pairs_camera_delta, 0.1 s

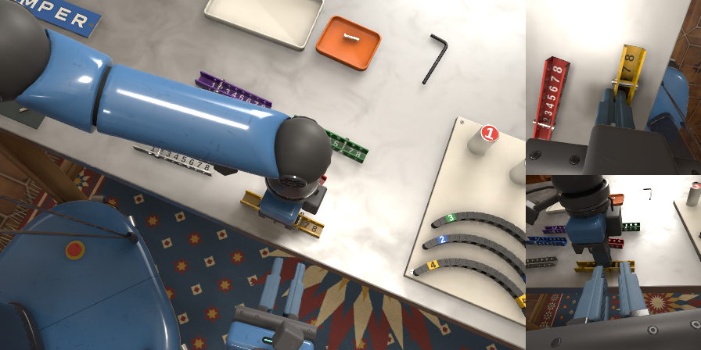R 31 126 684, 23 -69 68, 97 24 -9, 17. L 34 49 808, -2 33 94, -42 85 -31, 2. Camera 792, 3 -34 -94

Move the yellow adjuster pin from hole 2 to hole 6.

R: position x=+0 y=+0 z=+0 | L: position x=+0 y=+1 z=+2 rotation rx=+0.0 ry=+0.1 rz=+0.0 grip=+10
